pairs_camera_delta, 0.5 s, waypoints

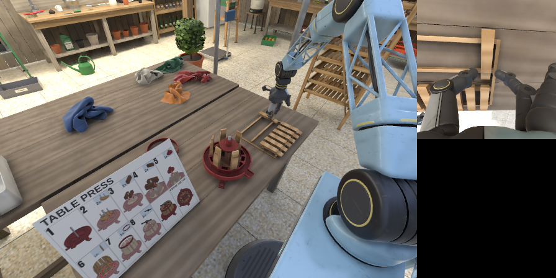R 389 -153 1149, 2 69 72, 68 -54 49, 35, tips 0 -31 176, 30 125 157, 0 28 178, -30 125 157. Camera 744, 2 -72 -70

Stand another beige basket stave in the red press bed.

position x=+0 y=+23 z=+22 grip=+1 thumb thumb_x=+0 thumb_y=+0 thumb_z=+0 index index_x=+0 index_y=-1 index_z=+1 middle middle_x=+0 middle_y=+0 middle_z=+0 ring ring_x=+0 ring_y=+0 ring_z=+0
